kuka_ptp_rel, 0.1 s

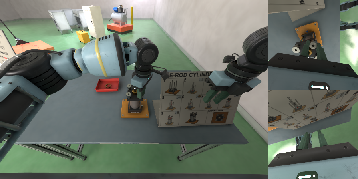R joints 124 65 -80 120 101 -103 -119, 417 -309 220, 0 1 -100, -9 -100 -1, 30. L joints 122 6 -87 84 95 -94 138, 488 -33 175, 0 0 -100, -87 50 0, 25. Torso joints 414. Base. Head 0 45. Camera 191 0 503, 71 0 -71, 0 -100 0

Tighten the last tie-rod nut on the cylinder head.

L: PTP_REL {A1 -0.48, A2 -0.04, A3 0.61, A4 0.00, A5 -0.55, A6 -0.53, A7 -11.90}
L: GRIP(0.0)
